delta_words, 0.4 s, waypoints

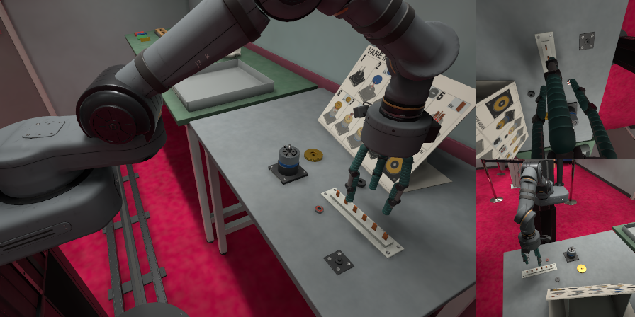R 263 432 425, -1 100 0, -51 0 -86, 69. Base. Camera 535, -3 60 80, 100 5 0

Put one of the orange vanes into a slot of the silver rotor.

R right 33 down 36 near 48 cw 5 B500500500
